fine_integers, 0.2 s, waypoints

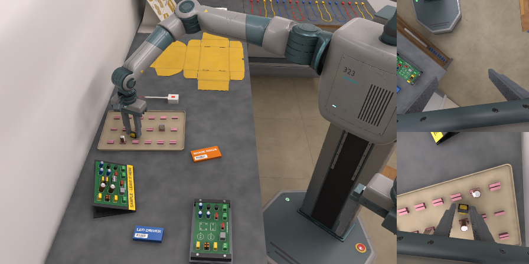R 474 -684 31, -1 0 -100, 33 -94 0, 37. L 559 225 362, 0 0 -100, 0 100 0, 128. Base. Camera 1044 204 992, -53 -50 -68, -69 73 1
47422,-68442,3109,-30939,-5244,93,3666,55908,22536,36189,2,-31387,-19,12800,0,0,0

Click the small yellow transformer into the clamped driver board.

47422,-68442,3109,-30908,-5239,-63,0,55897,22626,36209,0,-31396,-4,12800,61,61,6
